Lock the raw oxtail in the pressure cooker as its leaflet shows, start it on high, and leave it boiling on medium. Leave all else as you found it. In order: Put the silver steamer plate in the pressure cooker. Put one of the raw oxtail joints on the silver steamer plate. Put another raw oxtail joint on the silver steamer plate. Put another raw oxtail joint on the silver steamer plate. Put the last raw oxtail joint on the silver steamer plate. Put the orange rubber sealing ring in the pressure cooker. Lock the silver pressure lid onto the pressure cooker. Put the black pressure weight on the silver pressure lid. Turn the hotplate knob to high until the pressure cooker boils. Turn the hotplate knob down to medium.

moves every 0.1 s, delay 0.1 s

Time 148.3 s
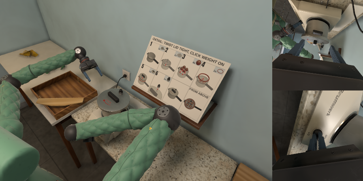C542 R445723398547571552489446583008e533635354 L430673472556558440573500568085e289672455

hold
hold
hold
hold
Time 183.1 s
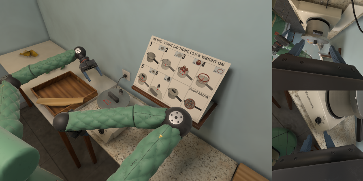C542 R437699382534587537571451550041e539625342 L430673472556558440573500568085e288672455

hold
hold
hold
hold
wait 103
done
